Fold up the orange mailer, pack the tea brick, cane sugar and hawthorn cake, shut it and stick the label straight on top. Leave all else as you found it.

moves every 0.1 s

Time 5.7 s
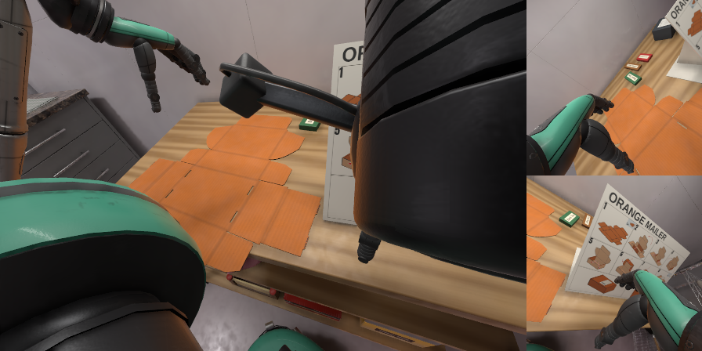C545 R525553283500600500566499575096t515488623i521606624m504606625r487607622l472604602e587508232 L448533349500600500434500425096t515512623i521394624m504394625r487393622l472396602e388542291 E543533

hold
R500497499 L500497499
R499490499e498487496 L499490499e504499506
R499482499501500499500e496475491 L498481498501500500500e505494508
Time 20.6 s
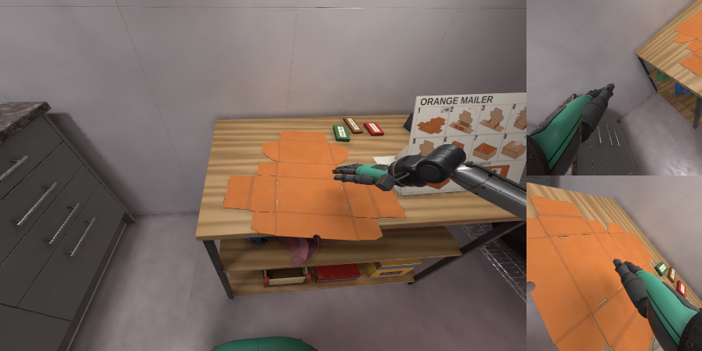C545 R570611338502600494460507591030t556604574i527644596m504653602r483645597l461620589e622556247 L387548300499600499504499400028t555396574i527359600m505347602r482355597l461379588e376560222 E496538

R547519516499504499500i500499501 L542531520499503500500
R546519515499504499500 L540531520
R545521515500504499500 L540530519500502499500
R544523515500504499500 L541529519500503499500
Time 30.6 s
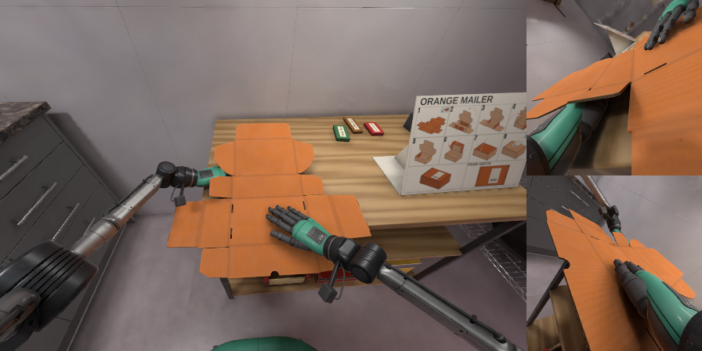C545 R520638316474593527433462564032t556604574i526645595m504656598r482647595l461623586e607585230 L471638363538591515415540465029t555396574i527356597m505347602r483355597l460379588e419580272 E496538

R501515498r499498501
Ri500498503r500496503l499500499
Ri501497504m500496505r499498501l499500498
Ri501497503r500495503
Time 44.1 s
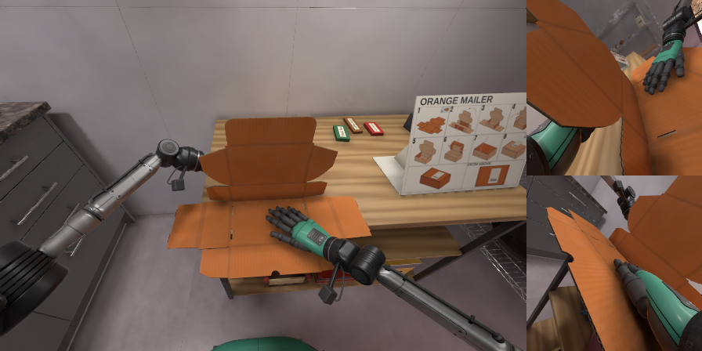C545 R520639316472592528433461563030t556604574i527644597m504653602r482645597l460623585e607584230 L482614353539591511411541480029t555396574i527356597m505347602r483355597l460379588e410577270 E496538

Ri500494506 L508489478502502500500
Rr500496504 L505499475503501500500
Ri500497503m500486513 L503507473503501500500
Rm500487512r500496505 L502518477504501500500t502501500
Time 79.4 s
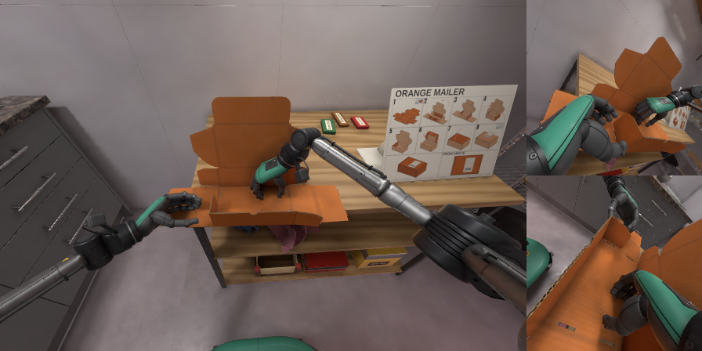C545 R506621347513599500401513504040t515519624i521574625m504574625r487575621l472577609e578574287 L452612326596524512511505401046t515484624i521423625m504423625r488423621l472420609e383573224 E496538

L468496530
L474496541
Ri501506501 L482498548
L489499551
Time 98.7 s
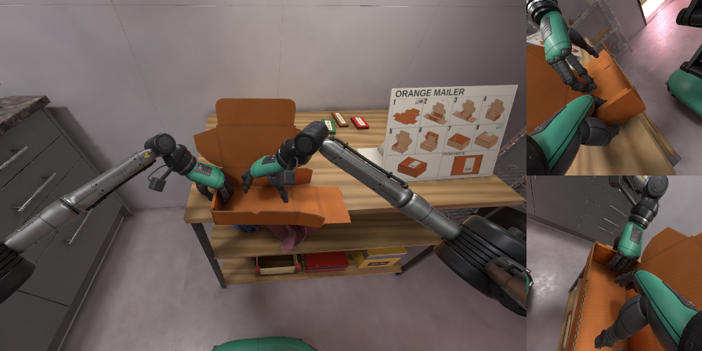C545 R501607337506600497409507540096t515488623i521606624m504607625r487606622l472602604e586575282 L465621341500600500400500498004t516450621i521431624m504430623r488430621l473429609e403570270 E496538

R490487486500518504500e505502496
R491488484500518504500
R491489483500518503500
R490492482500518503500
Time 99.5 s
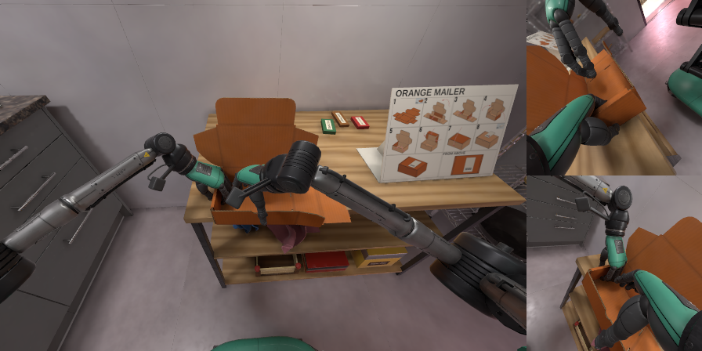C545 R491599322493600499443497582096t515488623i521605624m504607625r487606622l472602603e584581278 L465620341500600500400500498004t515450621i521431624m504430623r488430621l473429609e403570270 E496538

R483502485500517503500
R482501487500517503500 Lt502482491r500505499
R481501487501518504500
R481501487501518504500
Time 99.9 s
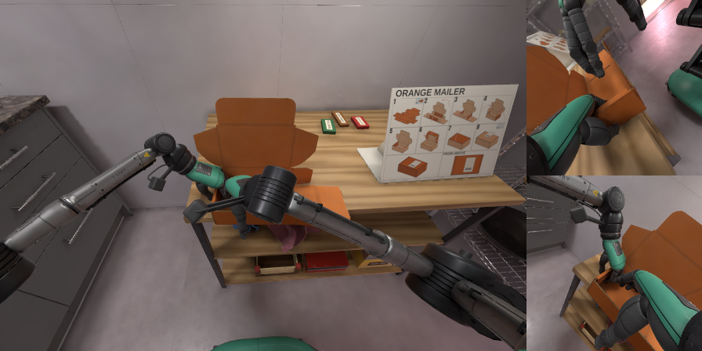C545 R484599317488599502464494593096t515488623i521605624m504607625r487606622l472602603e574587276 L465620341500600500400500498004t515450621i521431624m504430623r488430621l473429609e403570270 E496538

R481501488500518503500 Lt502481491i499517496m500507498r500505498l500502500
R480502489500518503500
R480501489501518504500
R483502493501513503500
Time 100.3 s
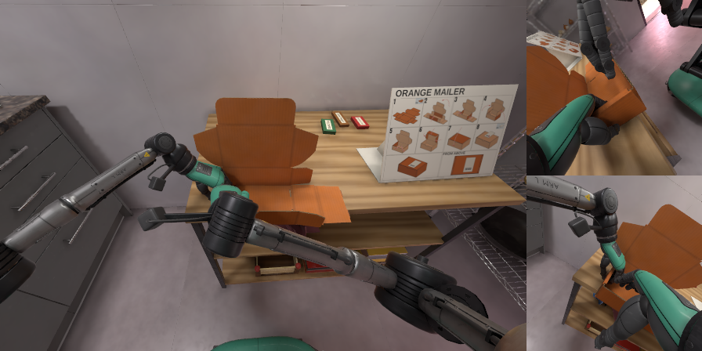C545 R475599311483598507491491599096t515488623i521605624m504607625r487606622l472603603e561592274 L465620341500600500400500498004t515450622i521432625m504431623r487431620l473430609e403570270 E496538

R488504501500506501500
R491505506
R493505508l500502499
R494504506
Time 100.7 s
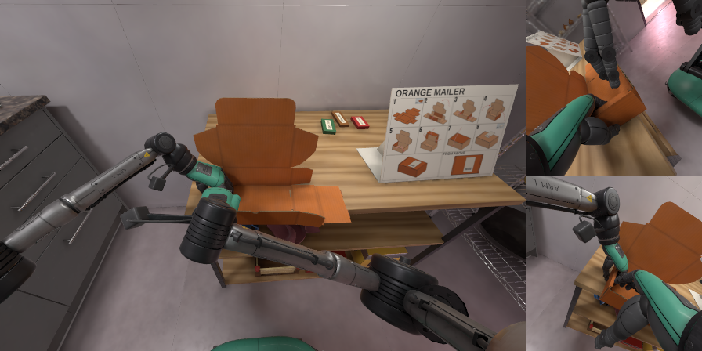C545 R470601312482598509500491600096t515488623i521605624m504607625r487606622l472603603e556592274 L465620341500600500400500498004t515450622i521432625m504431623r487431620l473430609e403570270 E496538

hold
hold
hold
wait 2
R500501502
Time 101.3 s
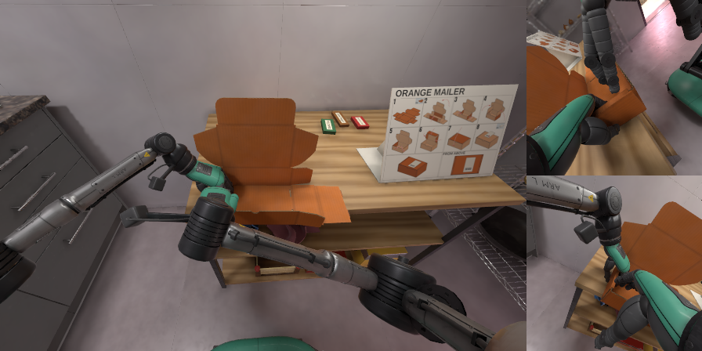C545 R469602313482598509499491600096t515488623i521605624m504607625r487606622l472605602e555592274 L465620341500600500400500498004t515450622i521432625m504431623r487431620l473430609e403570270 E496538

hold
hold
hold
hold
hold
hold
hold
hold
Lm501507497
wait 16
Li500515495r501505498
hold
hold
hold
hold
hold
hold
hold
R500500502
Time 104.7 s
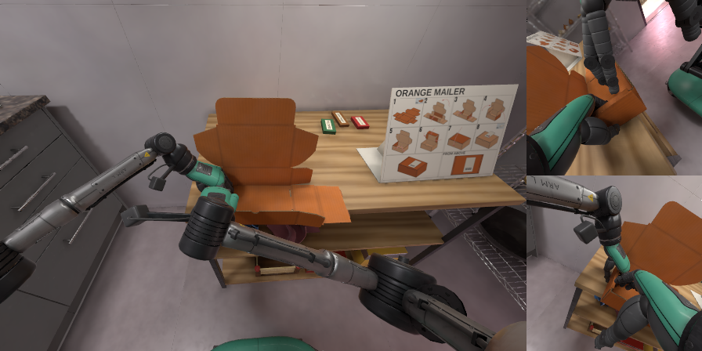C545 R469602313482598509499491600096t515488623i521605624m504607625r487606622l472605602e556592274 L465620341500600500400500498004t515451622i522432624m505431623r488431620l473430609e403570270 E496538

R500502503499499500500
R500505502e503498502
R500509501
R500510501
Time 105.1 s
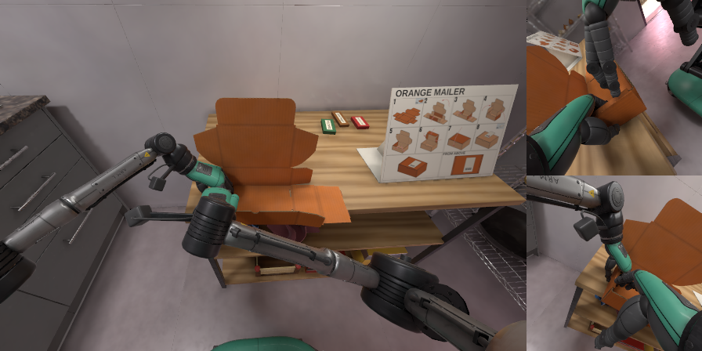C545 R469604314482598508498492600096t515488623i521605624m504607625r487606622l472605602e557592275 L465620341500600500400500498004t515451622i522432624m505431623r488431620l473430609e403570270 E496538

R500511500
R500512500
R501514501
R501513502i499497501
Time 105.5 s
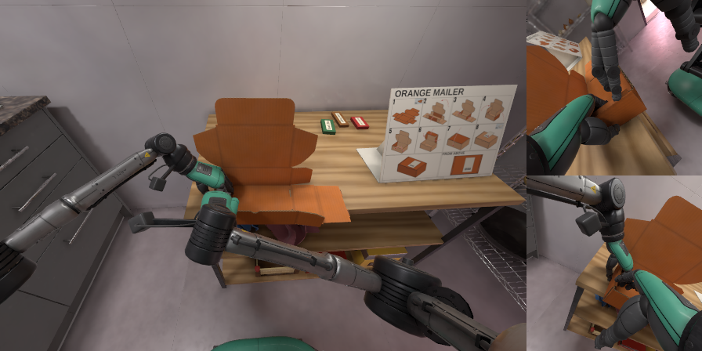C545 R469606314481598511498489599096t515488623i522609623m504607625r487606622l472605602e558592274 L465621341500600500400500498004t515451622i522432624m505431623r488431620l473430609e403570271 E496538

R501512502
Ri497495502
Ri497493503 Lt503479489i499514496m500507496l501501499
hold
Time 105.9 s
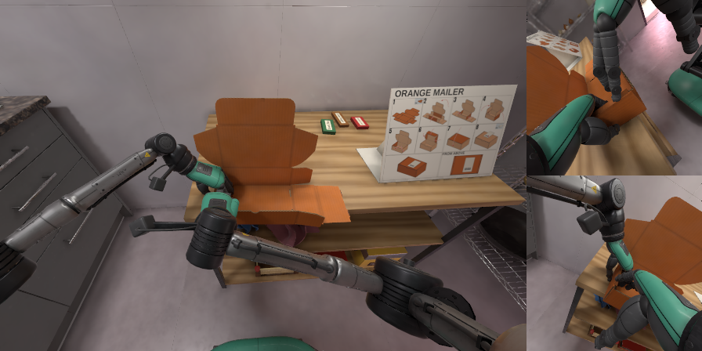C545 R468606314481597512498487599096t515487623i522610623m504607625r487606622l472605602e558593274 L465620341500600500400500498004t515451622i521432624m505431623r488431620l473430609e403570271 E496538

Ri497491503
Ri497491503
Ri497490504
Ri497489504
R501511502495501498500
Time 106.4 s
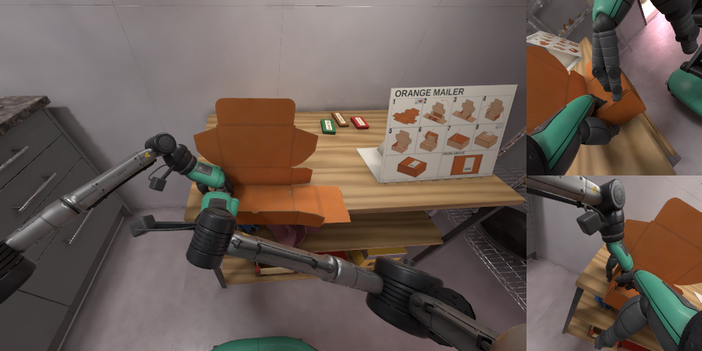C545 R468606314481597513498487599096t515487623i522608623m504607625r487606622l472605602e558593274 L465620341500600500400500498004t515451622i521432625m505431622r488431620l474431608e403570270 E496538

Ri497489504
hold
hold
Ri497489504
hold
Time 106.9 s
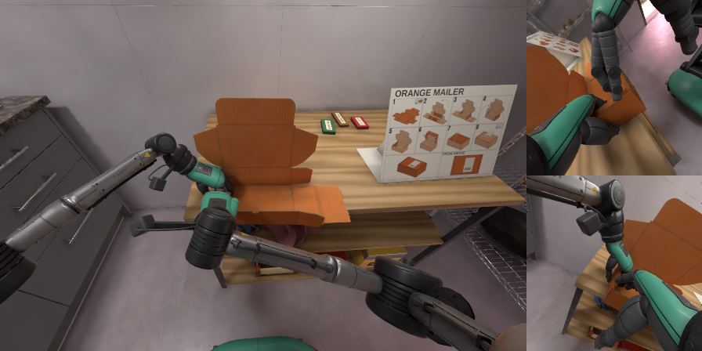C545 R468606314481597513499486599096t515487623i521607624m504607625r487606622l472605602e558593274 L465620341500600500400500498004t515451622i521432625m505431622r488431620l474431608e403570270 E496538

hold
hold
Ri497487504
hold
hold
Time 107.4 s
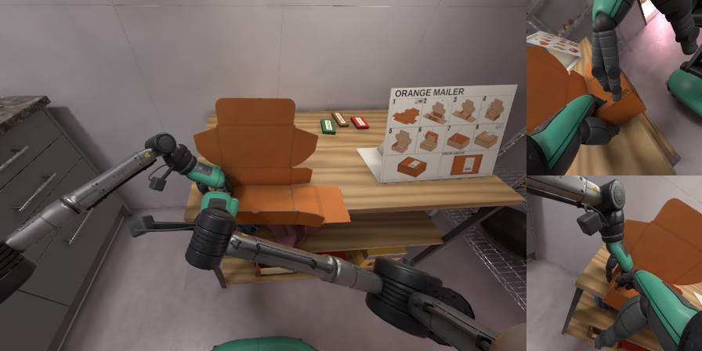C545 R468606314481597513499486599096t515488623i521607624m504607625r487606622l472605602e558593274 L465620341500600500400500498004t515451622i521432625m505431622r488431620l474431608e403570270 E496538

Ri497487504 Lt504480489l499501500
Ri497487504
hold
hold
Ri497487504
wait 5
Ri496487504
hold
hold
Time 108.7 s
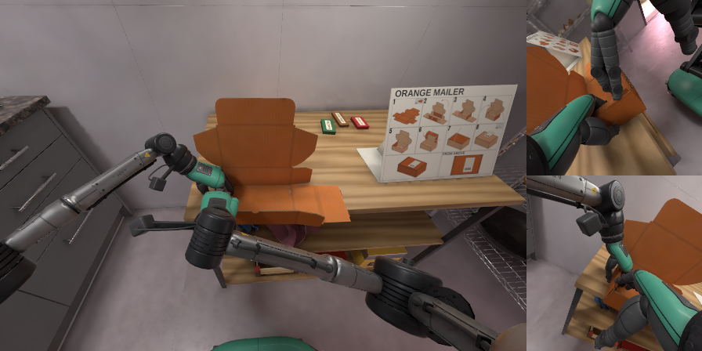C545 R468606314481597513499486599096t515488623i521606624m504607625r487606622l472605602e558592274 L465621341500600500400500498004t515451622i521432625m505431622r488431620l473431609e403570270 E496538

R502501500t500509502i499490503m500496500r500497500l500498501 L500503500t502486493i500510497m500505498r500503499
R502491500t500515502i500489502m500491500r500491500l500494504 L500501500t501496498i500503499m500501499r500501500
R501487500t500517502i500488501m500488500r500488500l500492504 L500501500t500501500i500499500m500499500r500499500l500499500
R503487500t500513500m500488500r500488500l500493504 Lt500501500i500499500m500499500r500498500l500498500
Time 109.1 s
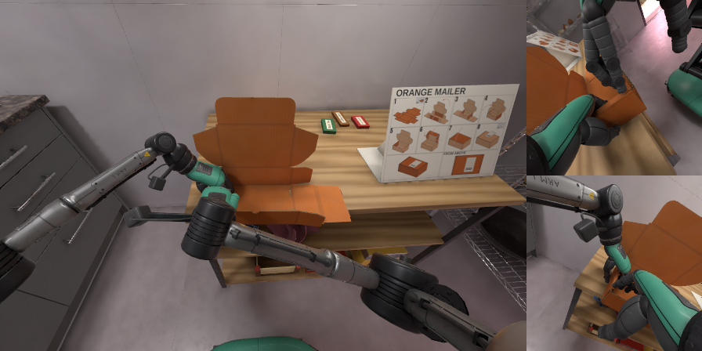C546 R469602314482598509499490600077t515503625i520592628m504597625r487596622l473597606e556592274 L465620340500600500400500498007t515452622i521431625m505430622r488430620l473430609e403570270 E496538

R516488505499497501500t500510500m500488500r500488500l500492504 Lt500502500i500498500m500498500r500498500l500497500
R531489510501495502500t500511500i501496499m500488500r500488500l500490502e536496500 Lt500502500i500498500m500497500r500497500l500497500
R540491513501494503500t500506500i501492499m500488500r500488500l500489502e546494497 Lt500509500i500494500m500493501r500495500l500495500
R541491513501494504500t500505500i500491500m500489500r500490500l500489500e547493493 Lt500517502i500493501m500493502r500494501l500497500
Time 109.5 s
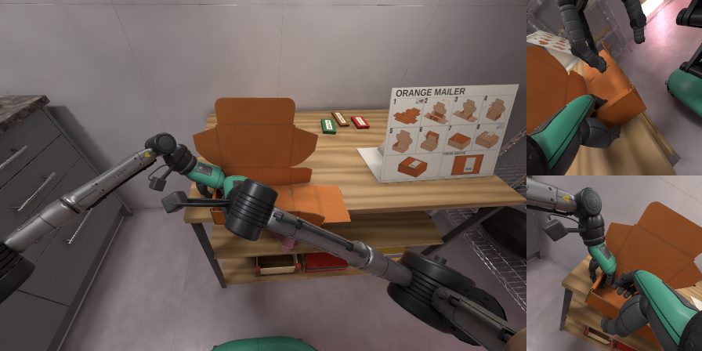C546 R482597318478597509492489599056t515513625i521586626m504582626r487582622l473584610e568590274 L465621340500600500400500498016t515457622i521427625m505425623r488426620l473426609e403570270 E496538

R540491513501494503500t500503500i500490500m500495500r500495500e546492489 Lt500519502i500496501r500497501l499500501
R539491513501494503500i500495500m500497500r500497500l500499499e545489487 Li500500501m500499502r500500501l499503501
R539491513502494503500t500502500i500495500l499500500e545486485 Lt500508501i500503500m500501501r500502501
R537492511502494503500t500502500i500499500m500498500 Li500504500m500503501r500503500l500502500
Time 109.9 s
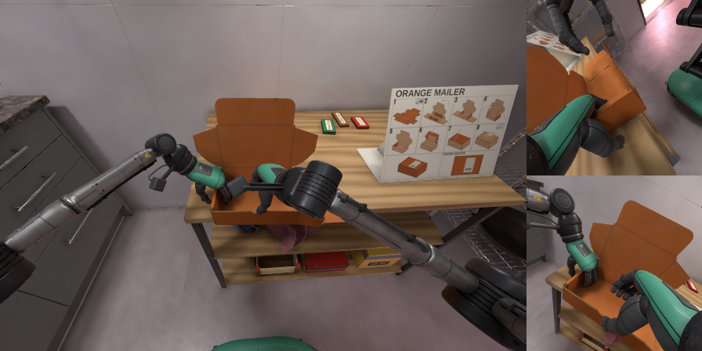C545 R499594324473596509483486598047t515516625i521578626m504578626r487578622l472580609e588586269 L465621341500600500400500498035t515474624i521425626m505423625r488425621l472428610e403570270 E496538

R523495507t501509498i500496499m500497499l500499500 Li500504500m499504500r500504500
R508498503t500501500i500499500m500499500 Li500505500m499504500r500505500
Rt500499500m500501500 Lm500504500
Lm500505500
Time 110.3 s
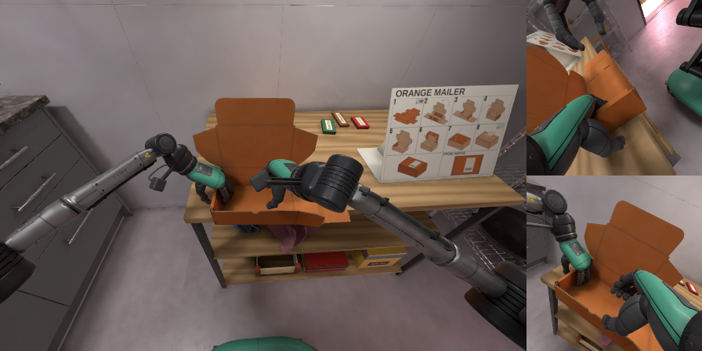C545 R503593325472596509482486597044t515518624i521577626m504576625r487577622l473580609e595583267 L465621340500600500400500498031t515475625i521430626m504427625r488430622l472428609e403570270 E496538

Rm500501500
hold
R500500499 L501500499
R500500499
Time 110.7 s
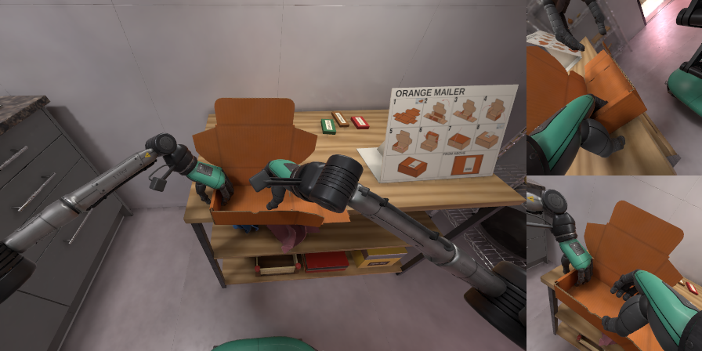C545 R503593325472596509482486597045t515517624i521577626m504577625r487577622l473580609e594583267 L466621340500600500400500498029t515475625i521431626m504431625r488430622l472428609e403570270 E496538

L500500499
hold
hold
R515501501499500507500 L502481499
R530502502498501515500 L505462498
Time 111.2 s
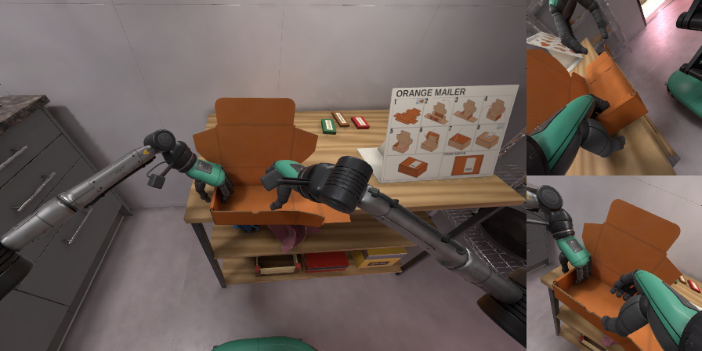C546 R507593325466594507483486598045t515517624i521577626m504577625r487577622l473580609e598582264 L466615340500600500400500498029t515475625i521431626m504431625r488430622l472428609e403569269 E496538

R537503500497502518500 L507453498
R536503497497502518500 L506456497
R534504494498503518500 L502466498
R532505492498503517500e536454462 L497479500
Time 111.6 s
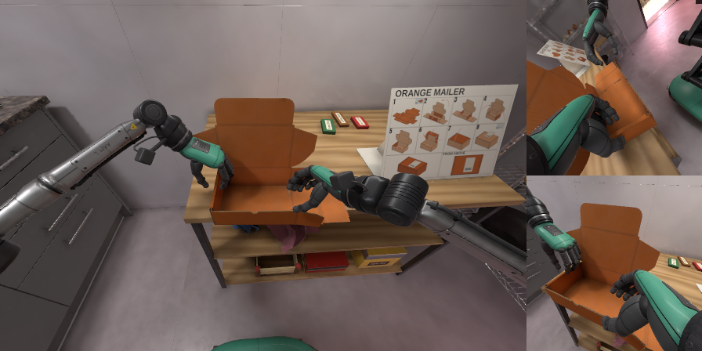C545 R521594324442581506490486599045t515517624i521577626m504577625r487577622l473580609e615571246 L467599339500600500400500498029t515475625i521431626m504431625r488430622l472428609e400564272 E496538

R525506490498502515500 L493491500
R519505490498501512500e521456482 L491497500
R517506489498501511500e515460487 L489501500
R514506489499501510500e510469488 L491503500
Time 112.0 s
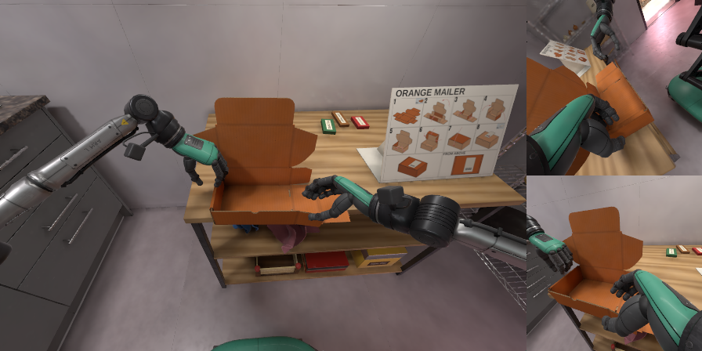C546 R529596319429570505494487599045t515517624i521577626m504577625r487577622l473580609e625552236 L464598339500600500400500498029t515475625i521431626m504431625r488430622l472428609e399562271 E496538

R511507486499501510500e504481487 L496505500
R510507485498501510500e503490482 L500506500
R511508484498501511500 L500507499
R512512481498502513500 L500510499
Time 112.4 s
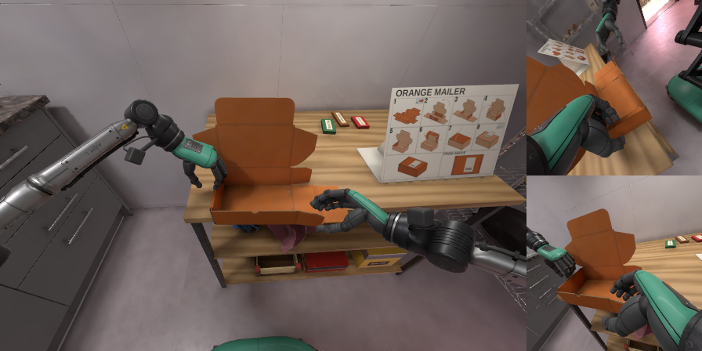C546 R533598313418558505498488599045t515517624i521577626m504577625r487577622l473580609e627546229 L463601339500600500400500498029t515475625i521431626m504431625r488430622l472428609e399563270 E496538

R512516476498502516500 L500512500
R509520474497502517500e499498489 L500513500
R505523478497502517500e498509493 L499515500
R503522491498501516500e498514506 L498515500m500497503
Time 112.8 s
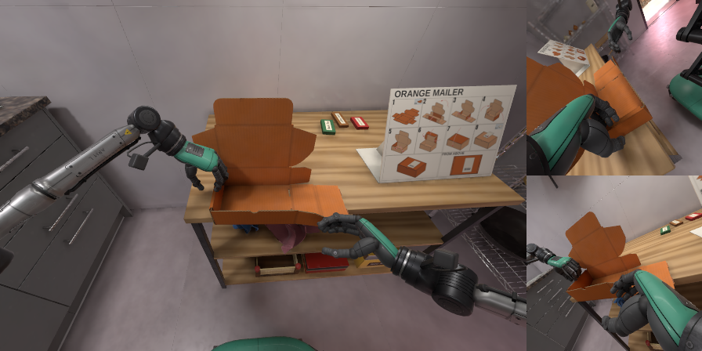C545 R536607303407536506503492600045t515517624i521577626m504577625r487577622l473580609e626546225 L464603340501600501400501498026t515475625i521432625m504436621r488430622l472428609e399564271 E496538

R503521503498501513500e498515515 Li500498500
R503519509498501510500e496520509 Lm500491506
R501513506498501506500e496516503 Lm500488507
Lm499486508
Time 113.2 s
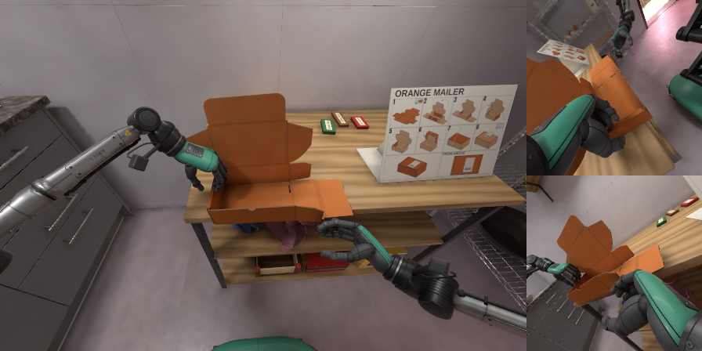C545 R537612305403524506505495600045t515517624i521577626m504577625r487577622l473580609e625553228 L464604340501600501400501498025t515475625i521431625m505439620r488430622l472428609e399565270 E496538

Lm499484509
Lm499483509
Lm499481509
Lm499481508
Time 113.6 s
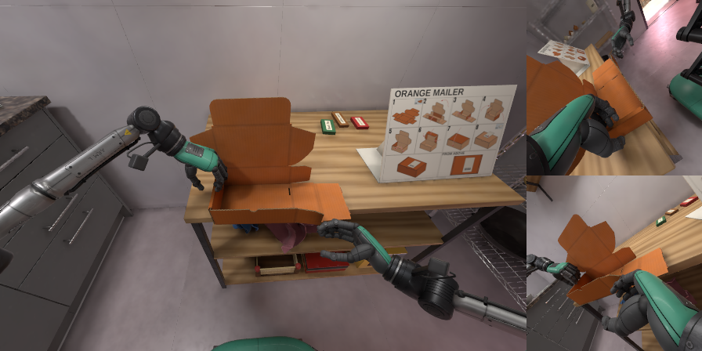C545 R537612305403524506505495600045t515517624i521577626m504577625r487577622l473580609e625553229 L464603340501600501400501498027t515475625i521430625m504435622r488430622l472428609e399565271 E496538

R499500503 Lm499480508
R499500504 Lm499481508
hold
Li500501500
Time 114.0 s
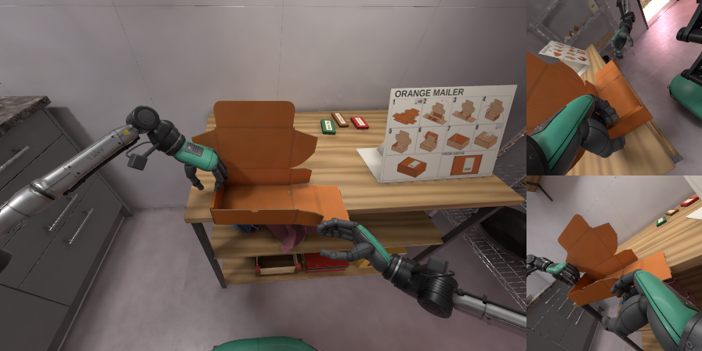C545 R537612306403524506505495600045t515517624i521577626m504577625r487577622l473580609e625553229 L464603340502600502400502498029t515475625i521430625m504432624r488430622l472428609e399564271 E496538

hold
hold
L499502500t500505500i500495501m498478506r500495500l500495500
L499490500i500495500m498476505
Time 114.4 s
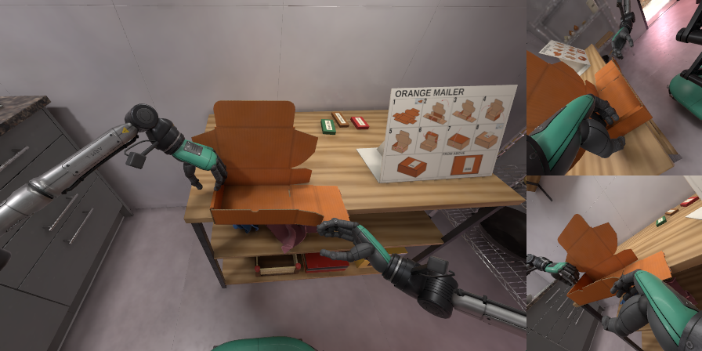C545 R537612305403524506505495600045t515517624i521577626m504577625r487577622l473580609e625553229 L463602339501600500400501498038t515477625i521429626m503419629r488428622l472426609e398564270 E496538

L501485500t500505500m499478503
R500499500 L503483501m501505498
L515490501500498503500m501513497
L528496504499496506500m501515497
